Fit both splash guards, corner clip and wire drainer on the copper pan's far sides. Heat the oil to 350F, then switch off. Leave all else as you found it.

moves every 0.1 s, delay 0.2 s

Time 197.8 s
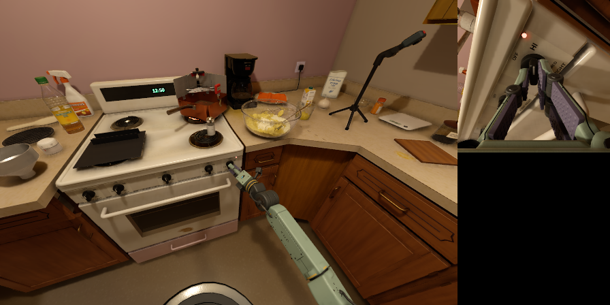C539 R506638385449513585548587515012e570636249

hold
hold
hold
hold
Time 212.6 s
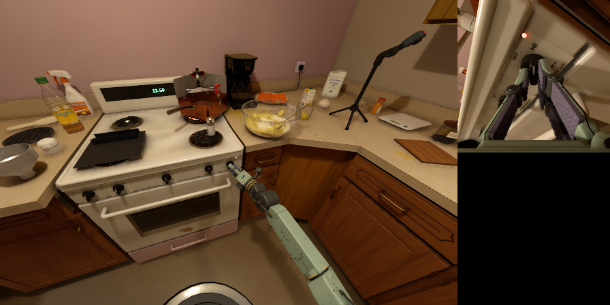C539 R506638385449513585548587515012e570636249

hold
hold
hold
hold
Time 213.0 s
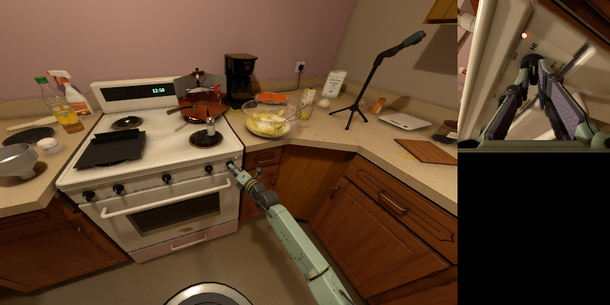C539 R506638385449513585548587515012e570636249

hold
hold
hold
hold
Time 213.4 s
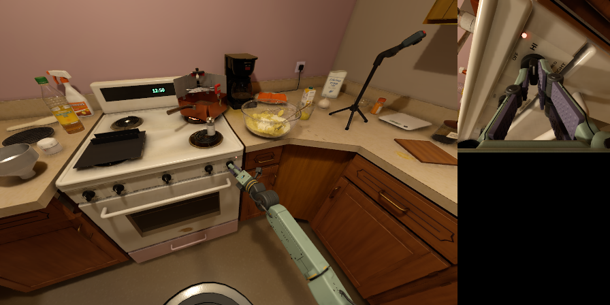C539 R506638385449513585548587515012e570636249

hold
hold
hold
hold
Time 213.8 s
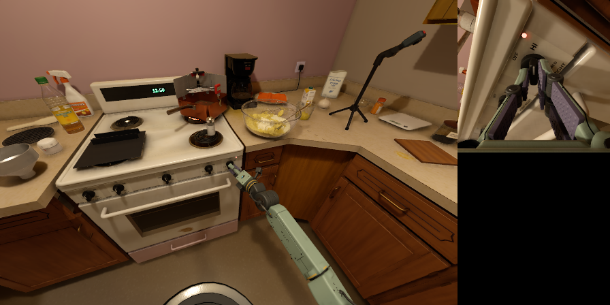C539 R506638385449513585548587515012e570636249

hold
hold
hold
hold
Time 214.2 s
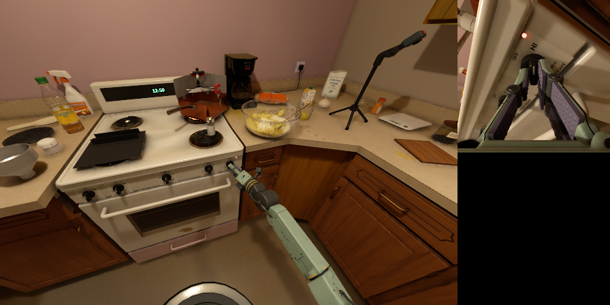C539 R506638385449513585548587515012e570636249

hold
hold
hold
hold
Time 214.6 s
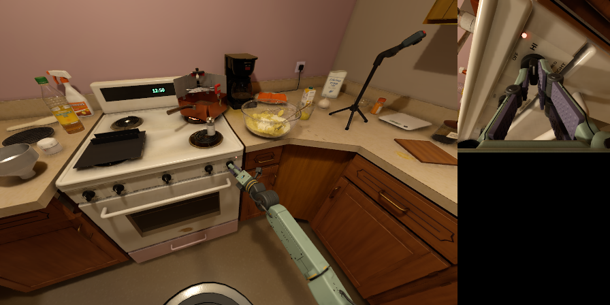C539 R506638385449513585548587515012e570636249

hold
hold
hold
hold
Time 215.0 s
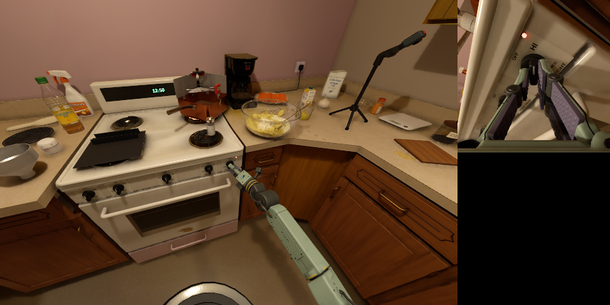C539 R506638385449513585548587515012e570636249

hold
hold
hold
hold
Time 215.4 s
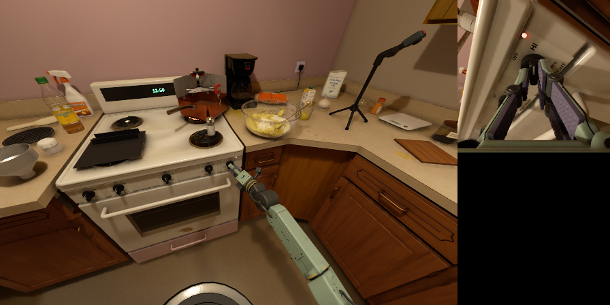C539 R506638385449513585548587515012e570636249

hold
hold
hold
hold
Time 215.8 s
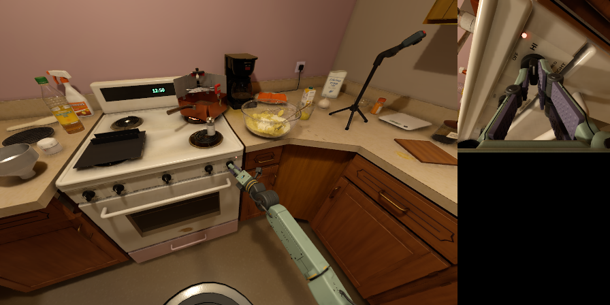C539 R506638385449513585548587515012e570636249

hold
hold
hold
hold
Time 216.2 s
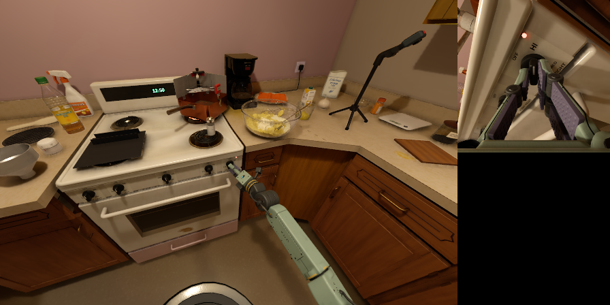C539 R506638385449513585548587515012e570636249

hold
hold
hold
hold
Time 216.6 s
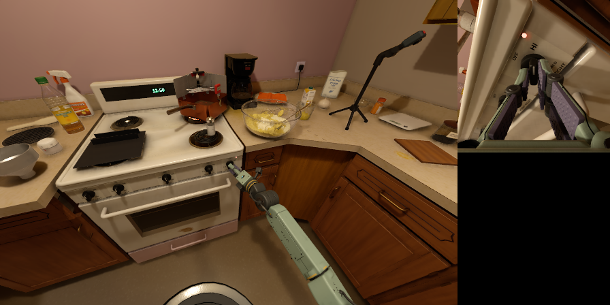C539 R506638385449513585548587515012e570636249

hold
hold
hold
hold
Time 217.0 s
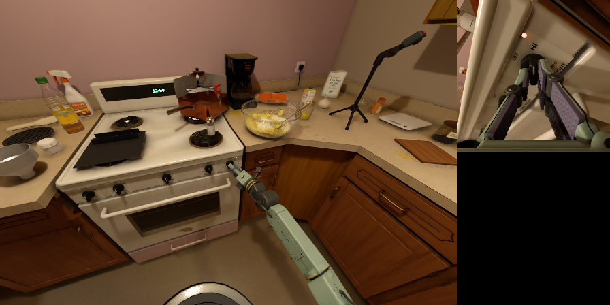C539 R506638385449513585548587515012e570636249

hold
hold
hold
hold
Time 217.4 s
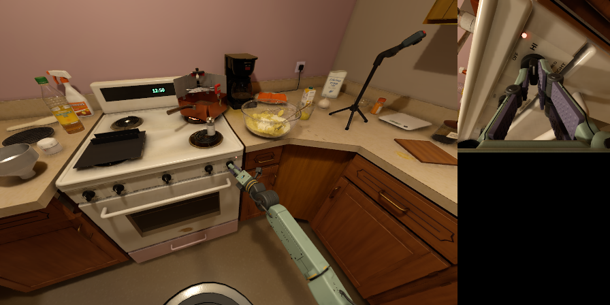C539 R506638385449513585548587515012e570636249

hold
hold
hold
hold
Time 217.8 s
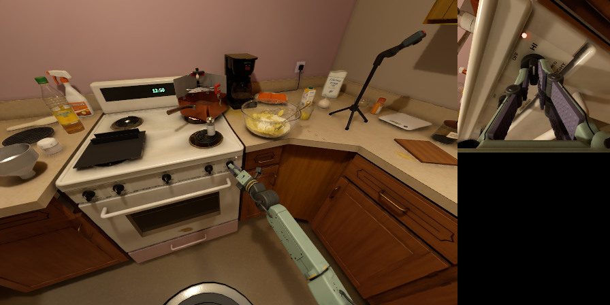C539 R506638385449513585548587515012e570636249

hold
hold
hold
hold
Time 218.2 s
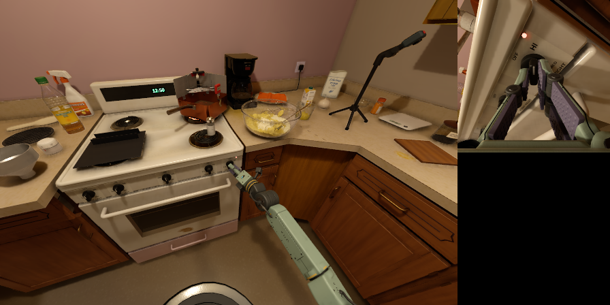C539 R506638385449513585548587515012e570636249

hold
hold
hold
hold
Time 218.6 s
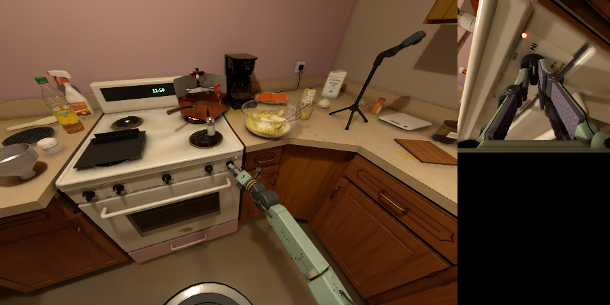C539 R506638385449513585548587515012e570636249

hold
hold
hold
hold
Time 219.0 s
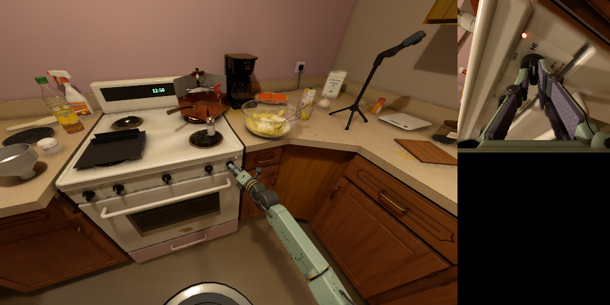C539 R506638385449513585548587515012e570636249

hold
hold
hold
hold
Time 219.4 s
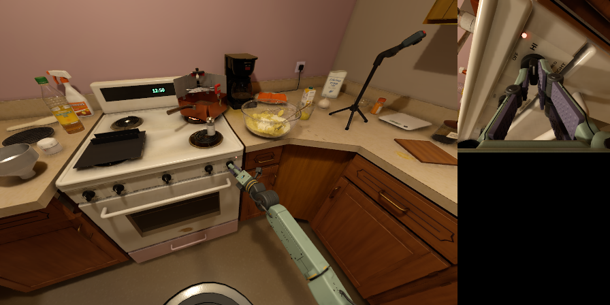C539 R506638385449513585548587515012e570636249

hold
hold
hold
hold
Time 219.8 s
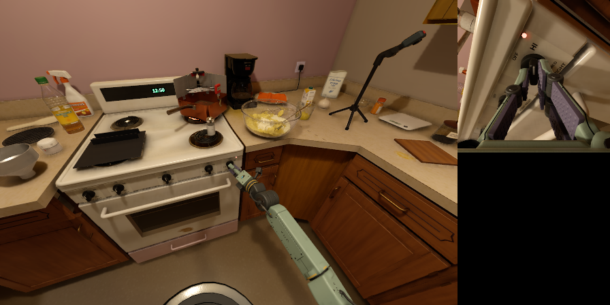C539 R506638385449513585548587515012e570636249

hold
hold
hold
hold
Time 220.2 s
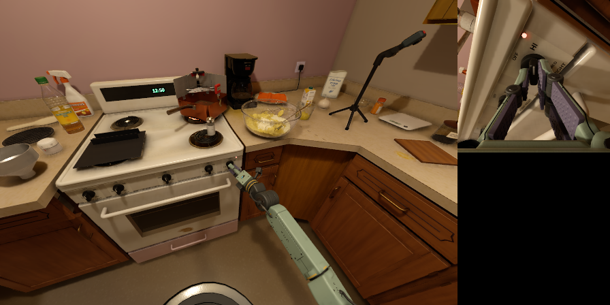C539 R506638385449513585548587515012e570636249

hold
hold
hold
hold
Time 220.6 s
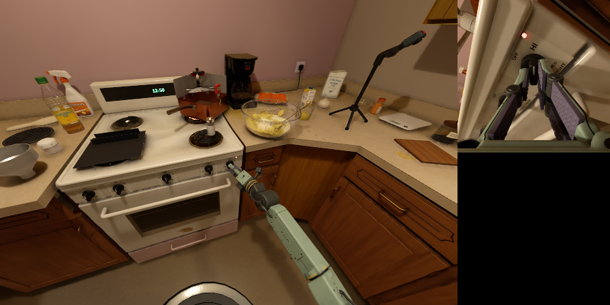C539 R506638385449513585548587515012e570636249

hold
hold
hold
hold
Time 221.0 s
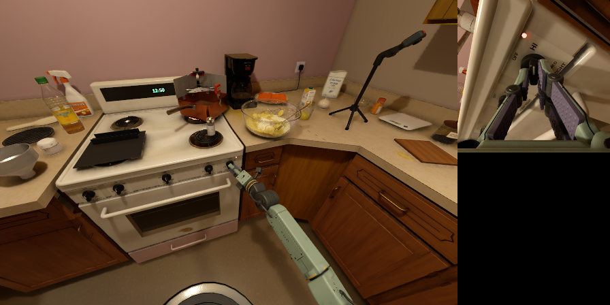C539 R506638385449513585548587515012e570636249

hold
hold
hold
hold
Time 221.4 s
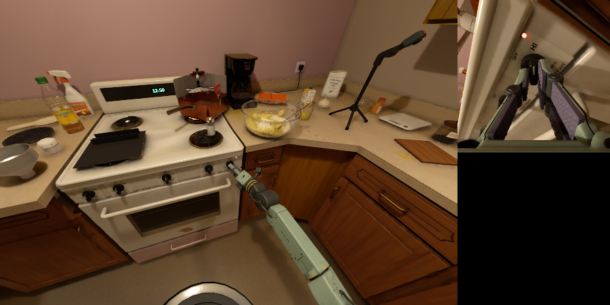C539 R506638385449513585548587515012e570636249

hold
hold
hold
hold
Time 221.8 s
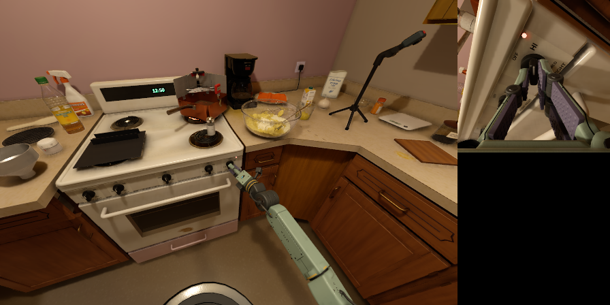C539 R506638385449513585548587515012e570636249

hold
hold
hold
hold
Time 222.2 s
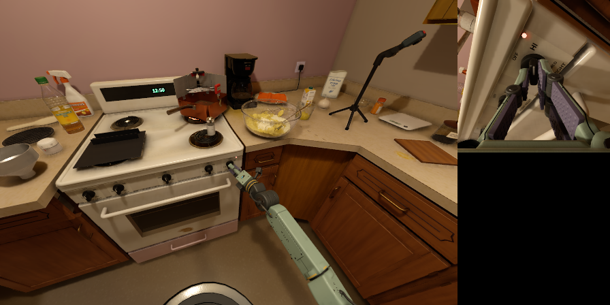C539 R506638385449513585548587515012e570636249

hold
hold
hold
hold
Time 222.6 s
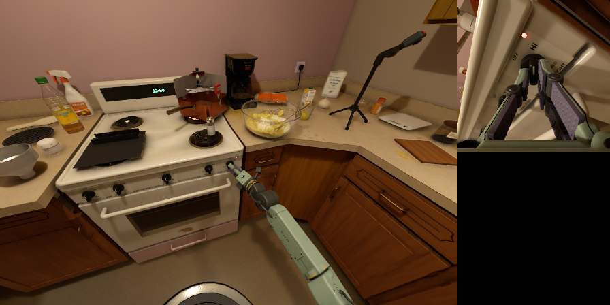C539 R506638385449513585548587515012e570636249

hold
hold
hold
hold
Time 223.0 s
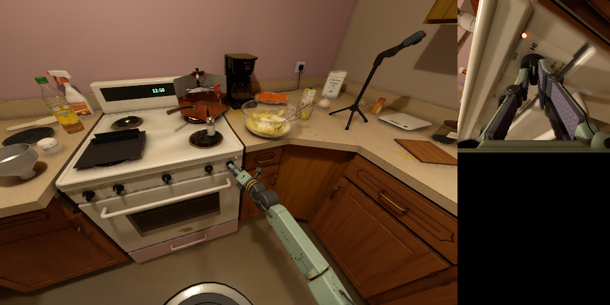C539 R506638385449513585548587515012e570636249

hold
hold
hold
hold
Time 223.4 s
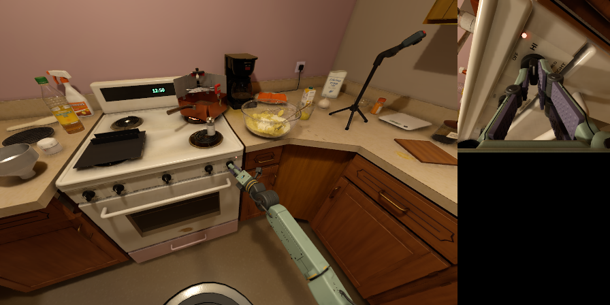C539 R506638385449513585548587515012e570636249

hold
hold
hold
hold
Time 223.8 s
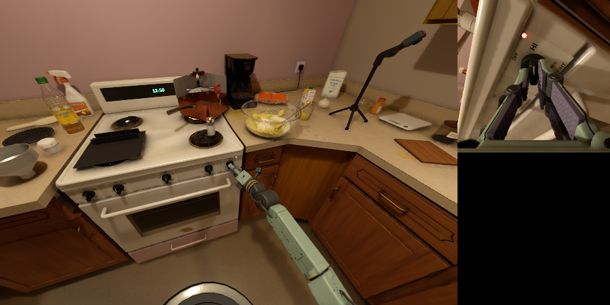C539 R506638385449513585548587515012e570636249

hold
hold
hold
hold
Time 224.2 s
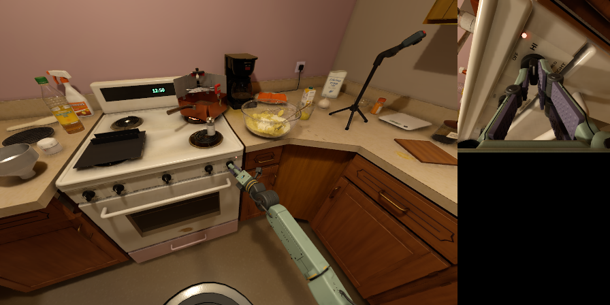C539 R506638385449513585548587515012e570636249

hold
hold
hold
hold
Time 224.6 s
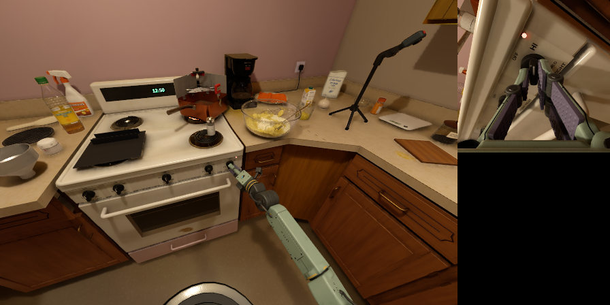C539 R506638385449513585548587515012e570636249

hold
hold
hold
hold
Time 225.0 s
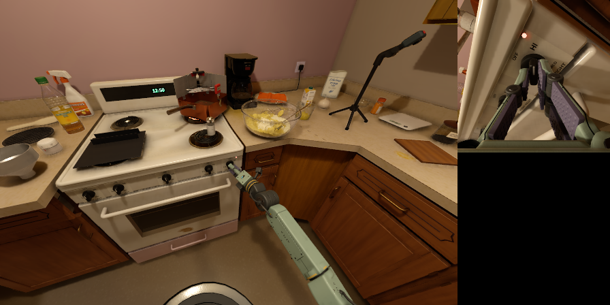C539 R506638385449513585548587515012e570636249

hold
hold
hold
hold
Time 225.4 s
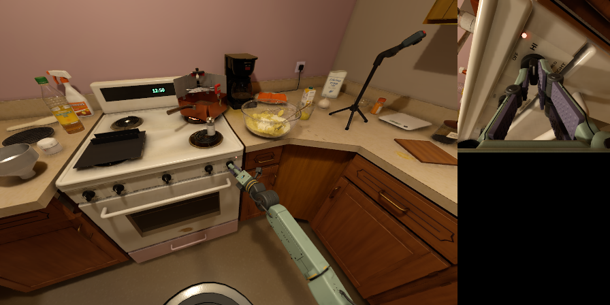C539 R506638385449513585548587515012e570636249

hold
hold
hold
hold
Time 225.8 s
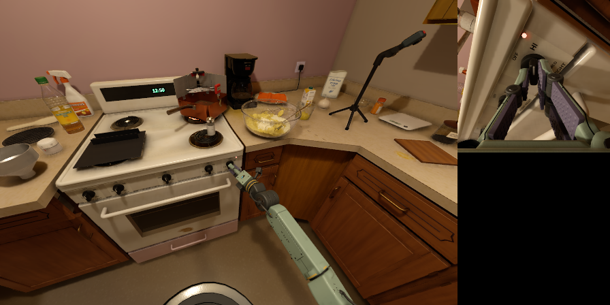C539 R506638385449513585548587515012e570636249

hold
hold
hold
hold
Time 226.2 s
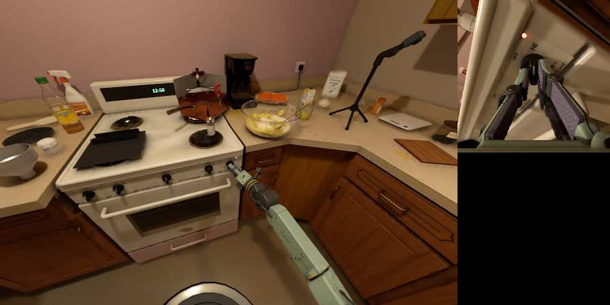C539 R506638385449513585548587515012e570636249

hold
hold
hold
hold
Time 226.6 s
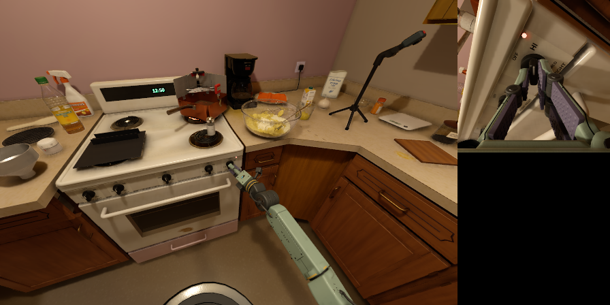C539 R506638385449513585548587515012e570636249

hold
hold
hold
hold
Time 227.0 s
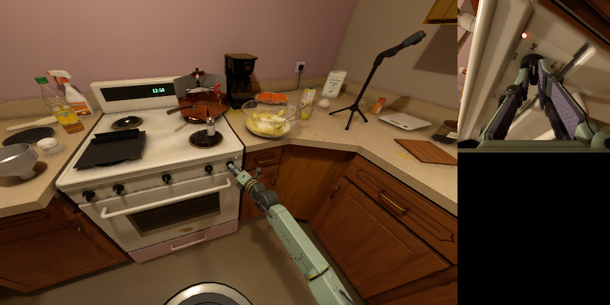C539 R506638385449513585548587515012e570636249

hold
hold
hold
hold
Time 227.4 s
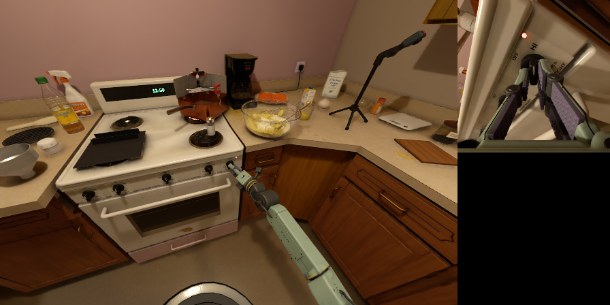C539 R506638385449513585548587515012e570636249

hold
hold
hold
hold
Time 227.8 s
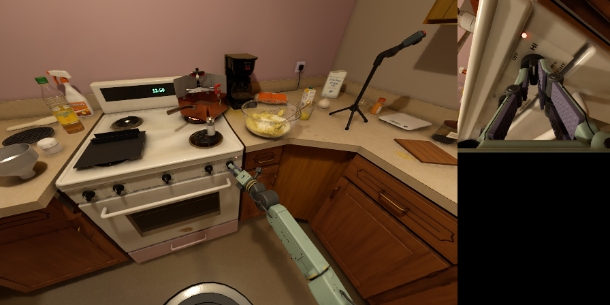C539 R506638385449513585548587515012e570636249

hold
hold
hold
hold
